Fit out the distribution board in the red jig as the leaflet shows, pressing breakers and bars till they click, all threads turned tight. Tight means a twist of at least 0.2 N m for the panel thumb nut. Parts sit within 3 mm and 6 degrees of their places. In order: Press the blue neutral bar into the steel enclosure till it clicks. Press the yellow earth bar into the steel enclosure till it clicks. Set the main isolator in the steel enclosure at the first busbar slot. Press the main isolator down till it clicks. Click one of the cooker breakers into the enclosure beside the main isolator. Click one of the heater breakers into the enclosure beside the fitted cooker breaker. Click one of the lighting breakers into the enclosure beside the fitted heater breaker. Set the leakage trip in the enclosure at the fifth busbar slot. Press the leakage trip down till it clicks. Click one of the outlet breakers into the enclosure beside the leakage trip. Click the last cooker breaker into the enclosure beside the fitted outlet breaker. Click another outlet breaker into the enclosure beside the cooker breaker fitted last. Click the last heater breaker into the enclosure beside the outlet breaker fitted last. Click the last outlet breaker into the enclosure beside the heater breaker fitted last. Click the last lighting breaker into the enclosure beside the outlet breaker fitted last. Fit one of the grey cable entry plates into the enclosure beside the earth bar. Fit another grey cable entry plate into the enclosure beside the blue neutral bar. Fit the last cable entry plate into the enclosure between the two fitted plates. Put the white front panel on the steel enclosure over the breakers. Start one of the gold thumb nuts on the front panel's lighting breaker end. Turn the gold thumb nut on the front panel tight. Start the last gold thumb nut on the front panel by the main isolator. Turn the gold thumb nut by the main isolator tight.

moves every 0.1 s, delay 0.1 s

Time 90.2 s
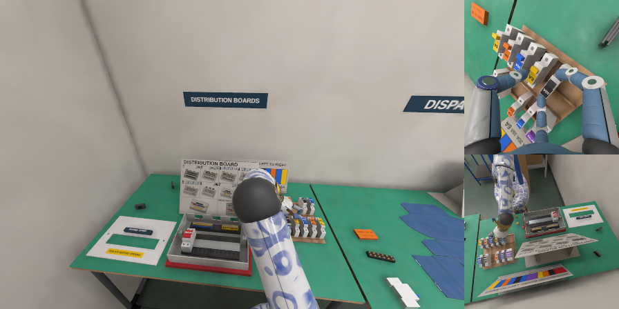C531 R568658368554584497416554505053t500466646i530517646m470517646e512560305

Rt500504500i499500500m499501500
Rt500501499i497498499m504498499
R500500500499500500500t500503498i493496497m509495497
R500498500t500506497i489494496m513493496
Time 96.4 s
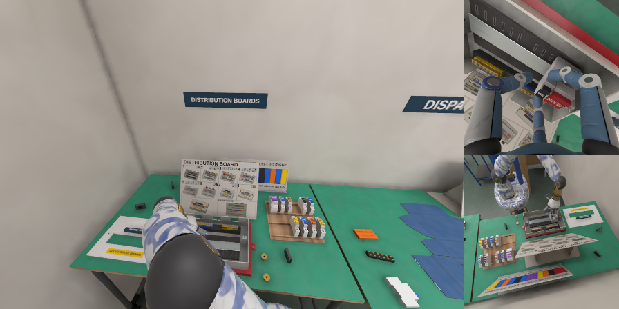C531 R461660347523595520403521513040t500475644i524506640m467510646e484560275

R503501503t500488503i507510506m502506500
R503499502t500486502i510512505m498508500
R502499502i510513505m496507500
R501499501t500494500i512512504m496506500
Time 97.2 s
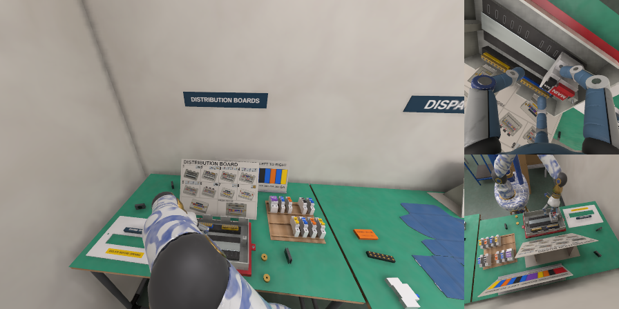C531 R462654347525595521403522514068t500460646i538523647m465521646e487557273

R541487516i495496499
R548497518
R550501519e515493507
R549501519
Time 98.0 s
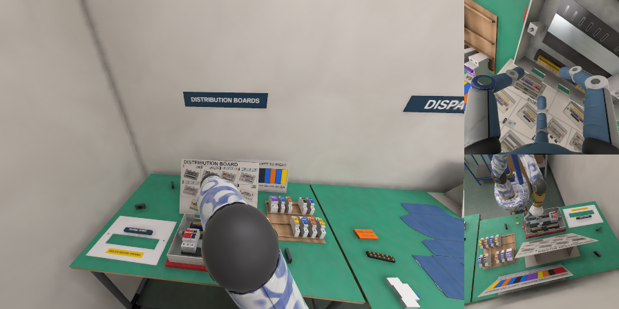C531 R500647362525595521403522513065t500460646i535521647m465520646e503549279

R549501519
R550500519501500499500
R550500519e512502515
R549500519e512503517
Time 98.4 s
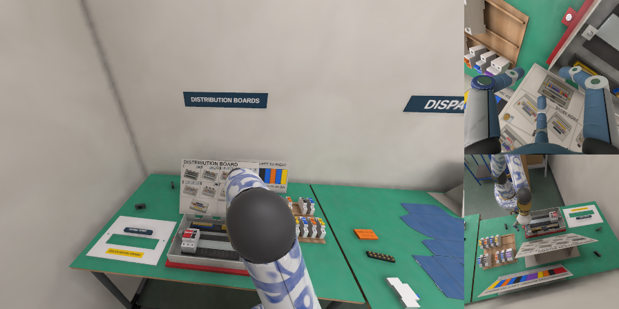C531 R522648371525595521403522513065t500460646i535520647m465520646e510549286

R549500520e514504520
R550500520500500499500e515506522
R549500522497500496500e510513527
R547500525494501492500
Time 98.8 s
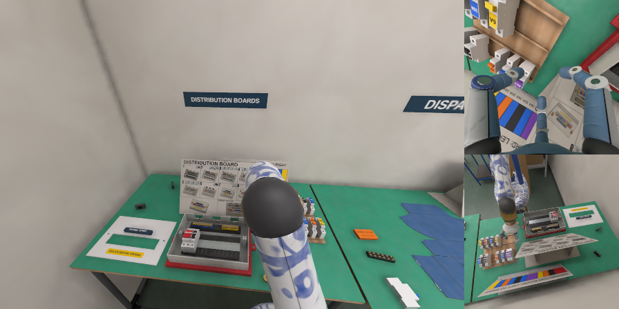C531 R543648380525594521404523513065t500460646i535520647m465520646e516551295

R545501527492501488500
R545501527491501486500
R545500527490501485500
R543501527490501486500
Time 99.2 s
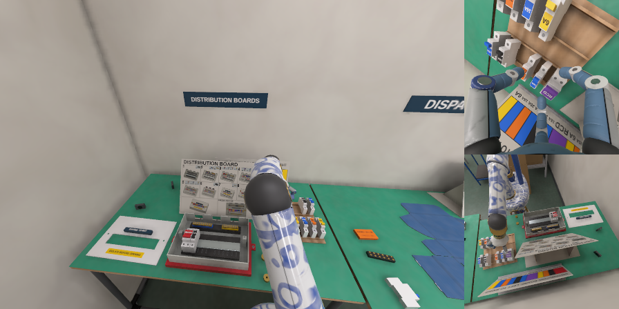C531 R564648391540591509409539511065t500460646i535520647m465520646e518562311

R532504521492501489500
R521506513495500493500
R510504506498500496500
hold
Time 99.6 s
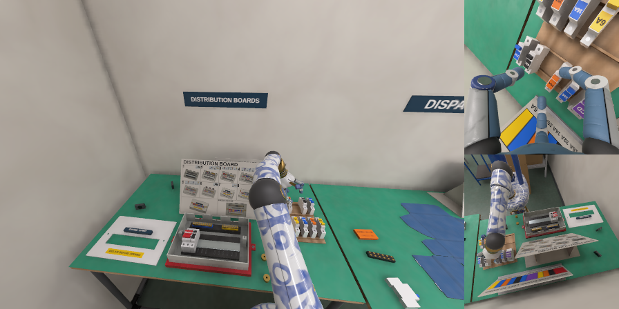C531 R579650400554584497416554506065t500460646i535520647m465520646e523577325

hold
hold
hold
R500506499
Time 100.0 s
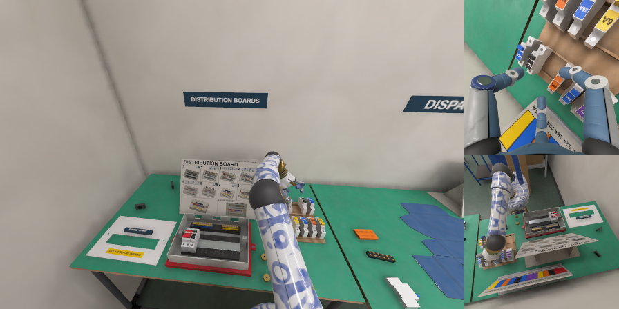C531 R579650400555583497417555506065t500460646i535520647m465520646e523578326

R499514498500499500500
R499517499
R499515500t500502500i498498500m502499500
R500511500t500508500i493496500m507496500
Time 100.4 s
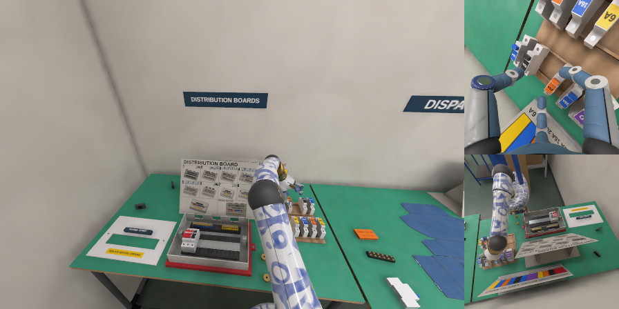C531 R579655400555583497417555505065t500460646i535520647m465520646e522579326

R500506500t500505500i496497500m504497500
R500503500i495497499m505497499
Rt500501500i498499500m501499500
Rt500504500i496498500m504498500
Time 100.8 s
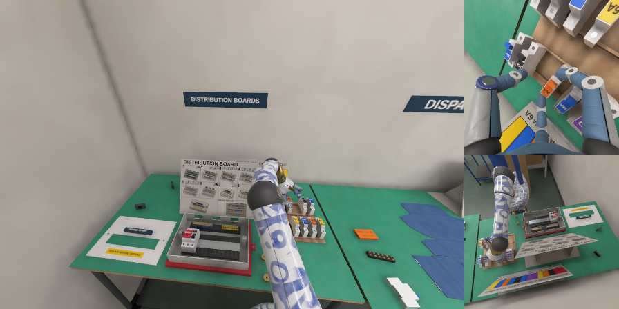C531 R579658400555583497417555505054t500465646i530517646m470517646e522581327

Ri500501500m499501500
Rt500504500m499501500
Rt500501500i497499499m503499499
Rt500503499i492496498m508496498
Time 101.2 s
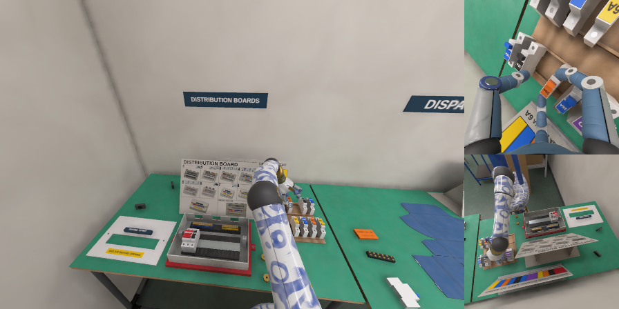C531 R579658400555583497417555505051t500470646i530517646m470517646e522581327

R500497500t500505498i488493497m512493497
R501487499t500506498i488493497m512493497
R501476499m511495497e500491495
R500469499i489497497e500490494
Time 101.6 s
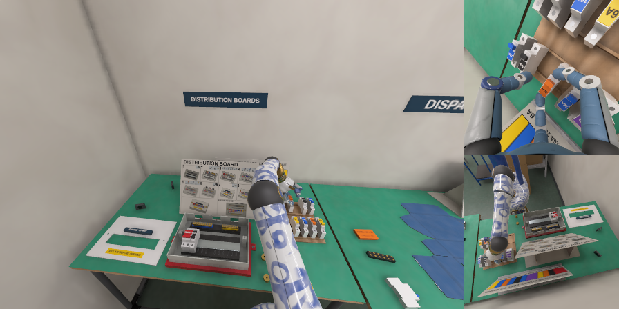C531 R579655400555583497417555505042t500475644i528513646m472513646e522580326

R498467498500500501500e501488493
R493466495
R486468489
R474478480
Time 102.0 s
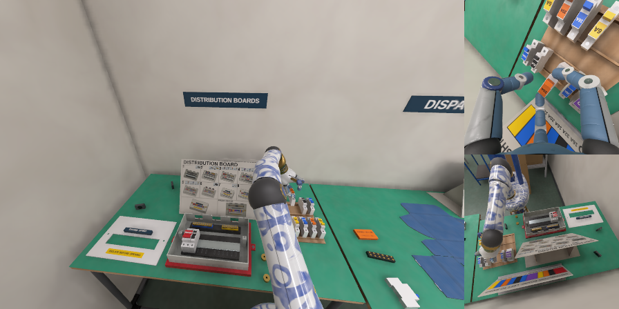C531 R577641398554584498416554505041t500476644i528512646m472512646e522574323

R464491472
R458499468
R457504467
R456506467
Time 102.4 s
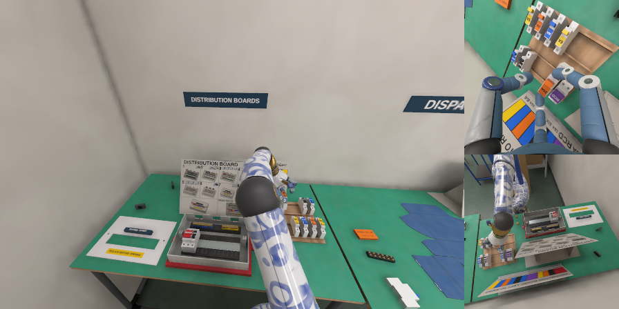C531 R562637386555584498416555505041t500476644i528512646m472512646e513564311

R455506468e478489472
R454505470e479493475
R452506473e482495478
R450506477499501500500e483498481
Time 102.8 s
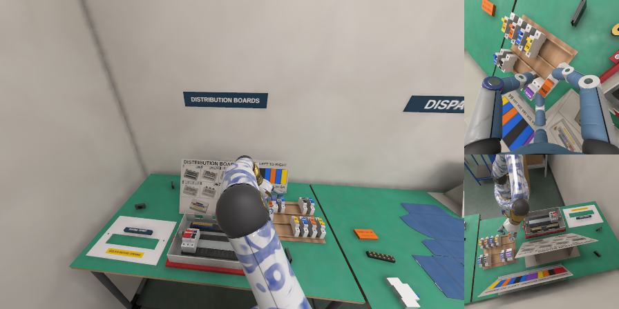C531 R542639373555584499417555505041t500476644i528512646m472512646e504558298

R448505479e482501485
R447505482e482503487
R448505483499501501500e483505489
R448505483e483508490
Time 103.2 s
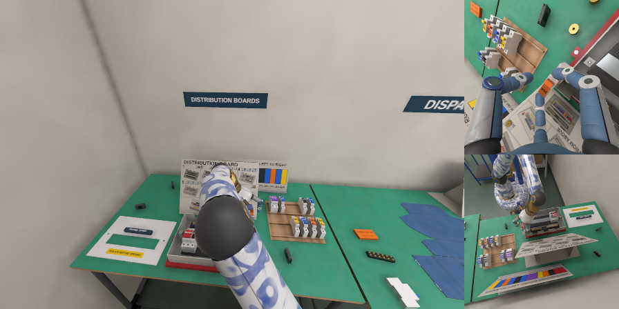C531 R520642364555583498417555506041t500476644i528512646m472512646e496558290

R447505484e483509491
R447505484e482510493
R448505484499501500500
R448505483
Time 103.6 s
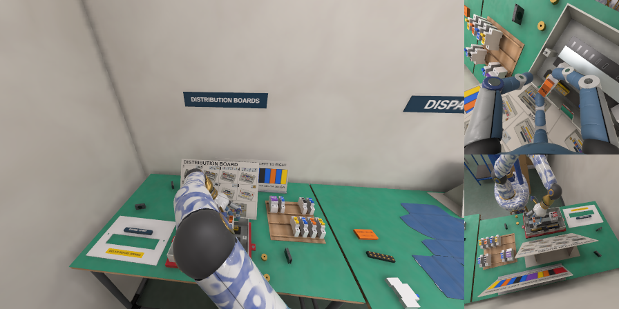C531 R496644356555584497417555506041t500476644i528512646m472512646e489562286

R449505484
R449505484
R453506485500501501500
R469513490e485517499
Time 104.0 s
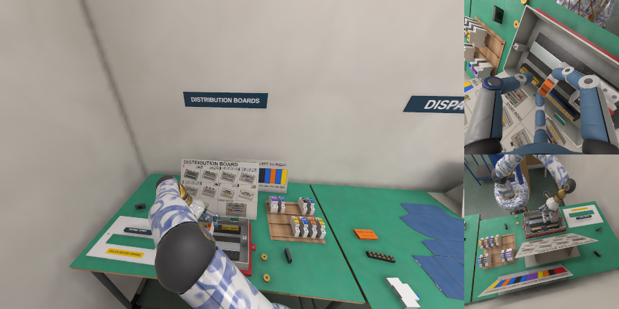C531 R474646349555584497417555507041t500476644i528512646m472512646e481568284

R487519496
R496514500
hold
R501500500500500500500
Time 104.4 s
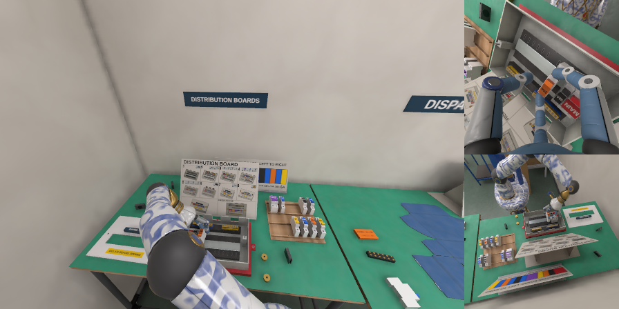C531 R468652347555584496417555507041t500476644i528512646m472512646e476574284

R501499500
hold
hold
R497501501500500501500
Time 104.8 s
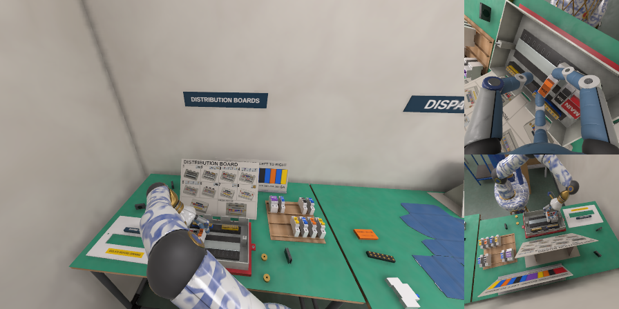C531 R468652347555584496417555507041t500476644i528512646m472512646e476574284

R494502501501500502500
R493503501501500502500
R494504501
R497506501500500501500
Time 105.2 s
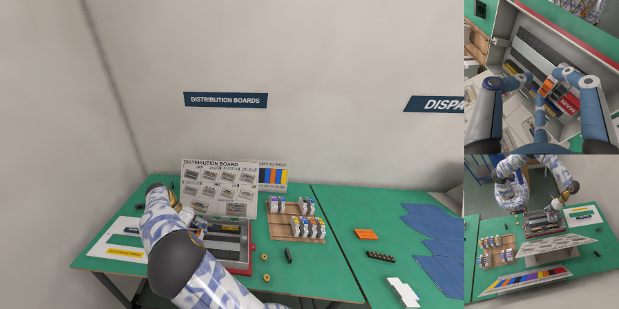C531 R466654347553585497415553508041t500476644i528512646m472512646e476574285

R499508501
R501505500
hold
hold
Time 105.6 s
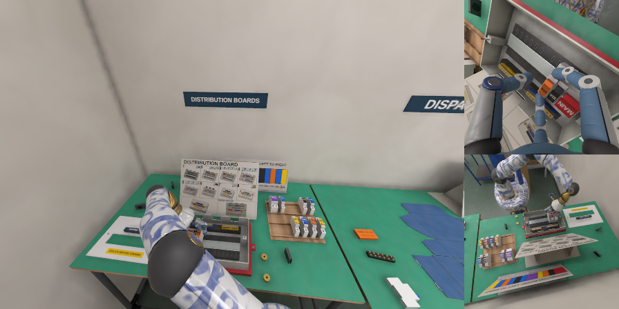C531 R465656348552585497415552508041t500476644i528512646m472512646e475576285

R501503500502500506500
R501507499504500511500
R503508498509500513500
R503510497513499513500
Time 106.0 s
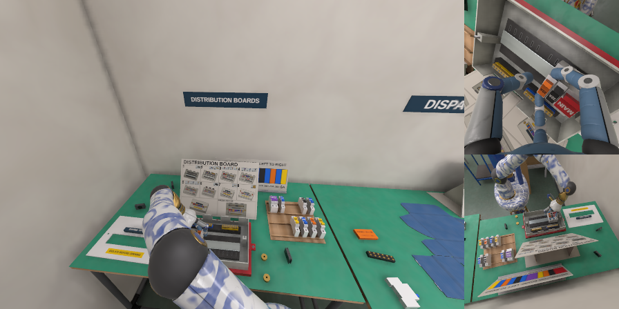C531 R465658348543590500410543510040t500476644i527509645m471511646e477572284

R503510497516498513500
R504511497516498511500
R503510499510499506500
Ri493505502
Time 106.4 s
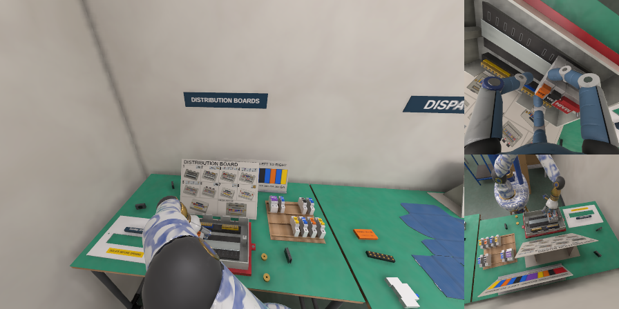C531 R465660347526594521404523514039t500476644i524505641m467511646e484560274

hold
hold
R503506503t500498500i497502503m512497497
R503503503t500493502i503505505m506501499
R503501503t500487502i510509505m499505500
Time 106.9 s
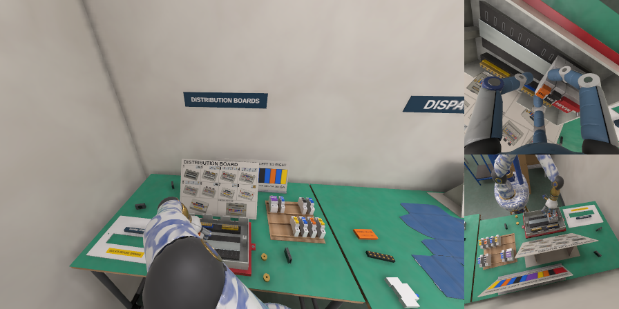C531 R465660347525595521404522515040t500476644i525505641m468511646e485559273

R503499502t500486502i512510505m496506500
Ri512512505m496507500
R501498501i512513504m497506500
R501488500i513514504m500504500e501497494
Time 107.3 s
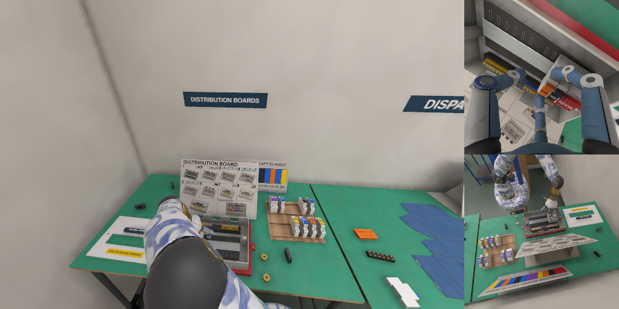C531 R466658347525594522404522515055t500461646i529509643m466516646e486558272

R502477500i512515504
R513470502500500499500i502507501
R526470505499500498500i496500499
R538482508497500496500i494496499
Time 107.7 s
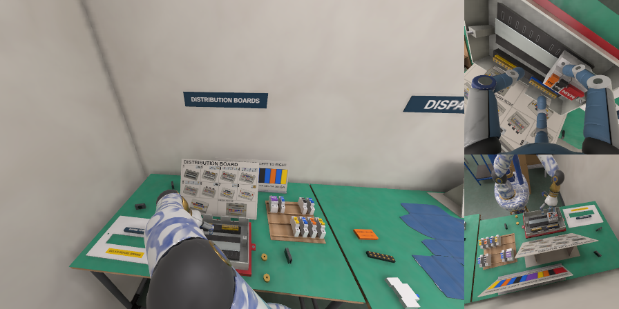C531 R468650347526594522404523515069t500460646i541524648m465520646e490555270

R547495509496500495500
R551502510496500495500e512494508
R552503509497501496500e510496508
R551502509497501496500e510497509
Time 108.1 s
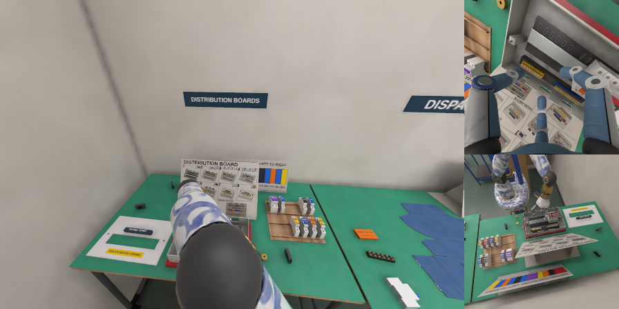C531 R487646351531593518405529513065t500460646i535521647m465520646e497551272

R550502509496500495500
R551502510496500495500
R551502510497501495500
R551502509497501495500
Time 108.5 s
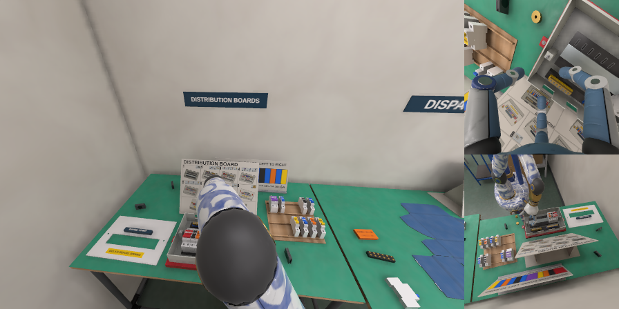C531 R510646355537592512407536512065t500460646i535521647m465520646e502549277

R550502509497500495500
R550502510497500495500e504504516
R550501510497500495500e503505517
R550501510497500495500e505506519
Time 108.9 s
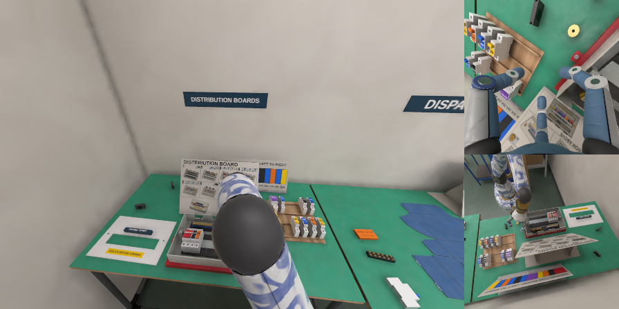C531 R532647359543590507410542510065t500460646i535521647m465520646e505550284

R551502510497500495500e507506521
R551502509497500495500e508508522
R551502509497500495500e509509522
R550502509497500495500e510510523
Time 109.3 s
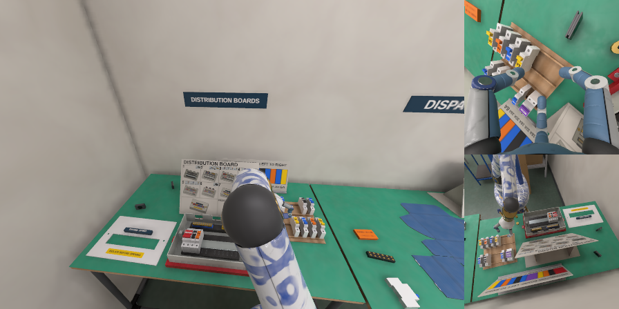C531 R555648364549587502413549508065t500460646i535521647m465520646e508553293

R547502509497500496500e511510523
R536504507498500497500
R523505505499500497500
R510503502
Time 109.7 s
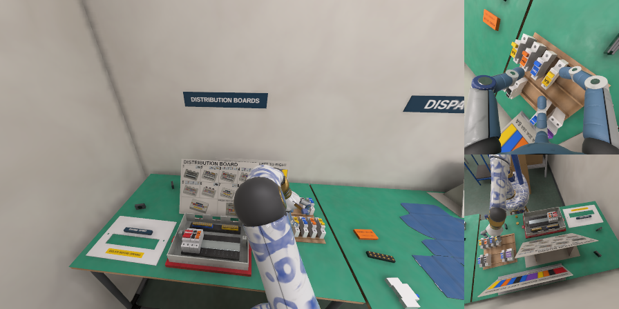C531 R574649367554584498416554506065t500460646i535521647m465520646e513557302

R503501500
hold
hold
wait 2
R500506499500501501500
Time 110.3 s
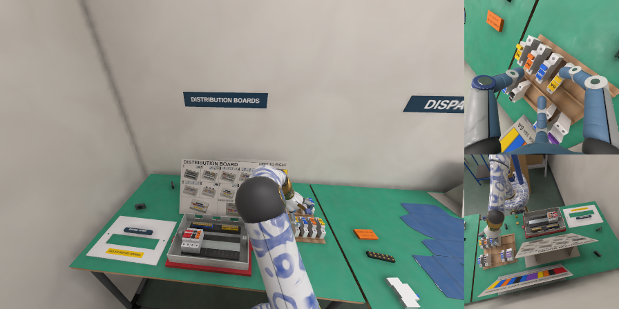C531 R577650368555583498417555505065t500460646i535521647m465520646e513558304

R500513499499501501500
R500515500499500501500
R499514500t500502500i497498500m502498500
R500510499t500508500i493495500m507496500
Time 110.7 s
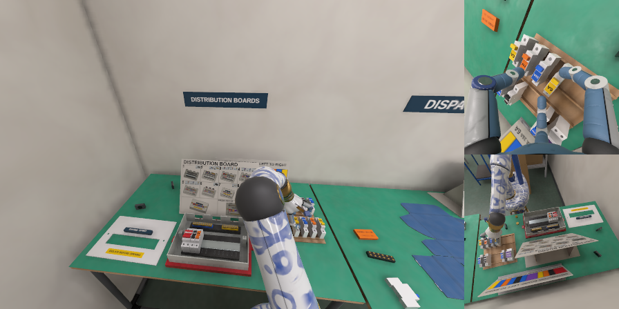C531 R577655367554584496416554505065t500460646i535521647m465520646e513560306

R500506500t500503500i499499500m501499500
Rt500504500i494496499m506497499
Ri498499500m501499500
Rt500504500i495497500m504498500
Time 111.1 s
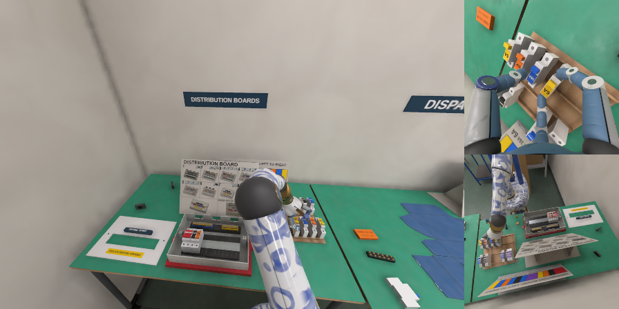C531 R577658367554584496416554505054t500465646i530517647m470518646e513561308

R500500500t500504500i500501500m499500500
Rt500504500i500501500
Rt500501499i495498498m504498499
Rt500504499i491495497m509495498
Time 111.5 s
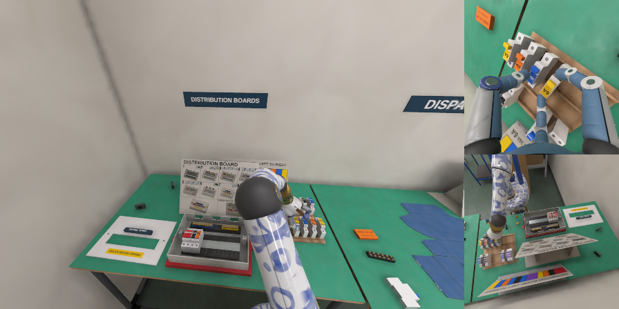C531 R577658367554584497416554505050t500470646i530517647m470517646e513561308

R500498500t500506498i487493496m512493497
R499487500
R496477499m511496497
R482475496
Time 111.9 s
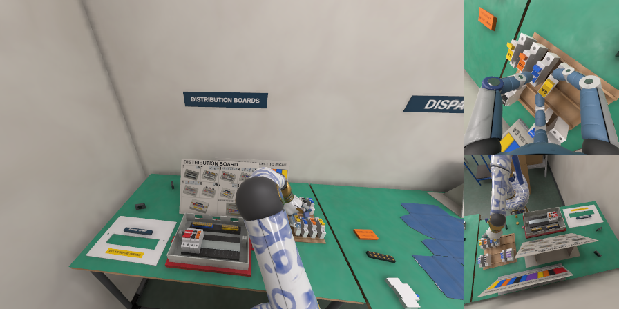C531 R577654367554584497416554505042t500475644i527513646m471513646e513560306

R466479493e486490479
R454485491e481493479
R448489491e482495479
R447491490499501500500e483497480
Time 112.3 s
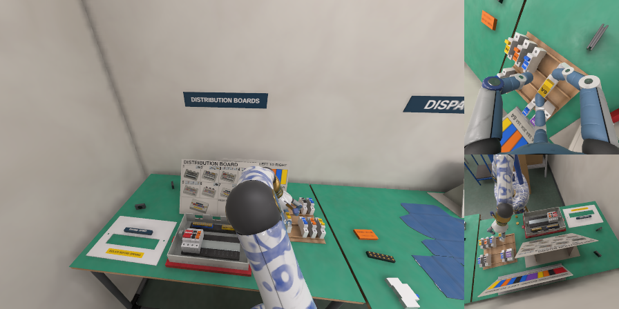C531 R561646364554584497416554506041t500476644i527512646m471512646e509555298

R447491490e484498482
R447491490e485499484
R446492490
R446492490
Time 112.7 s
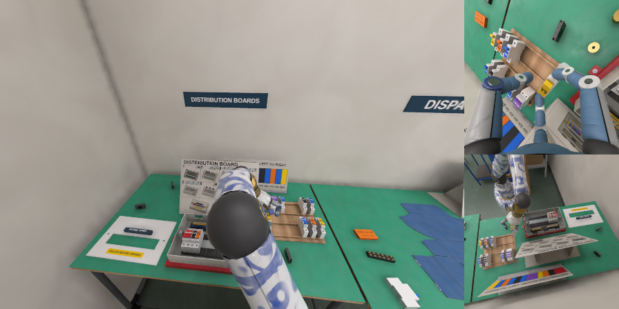C531 R538642360555584497416555506041t500476644i527512646m471512646e502554289

R447491491
R448491491499501500500
R447491491e483508492
R447491490e482509493
